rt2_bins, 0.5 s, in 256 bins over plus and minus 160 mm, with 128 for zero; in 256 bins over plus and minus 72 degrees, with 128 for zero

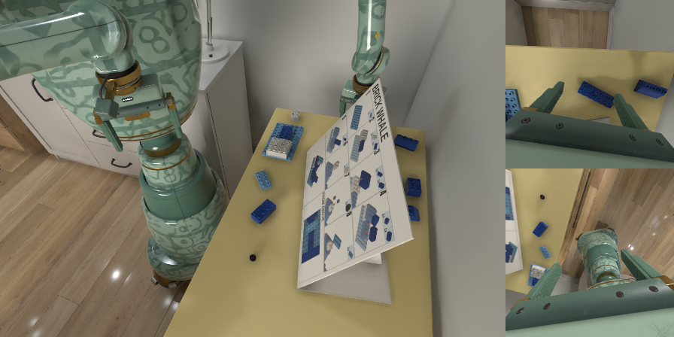R 283 35 273, 0 0 -100, 0 -100 0, 110. L 153 613 63, -6 11 -99, 72 69 3, 92. Base. Camera 766 149 646, -66 13 -74, 26 96 -7

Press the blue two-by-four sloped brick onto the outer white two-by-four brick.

0 128 128 128 128 128 128 0 185 206 126 133 134 119 41 128 128 128
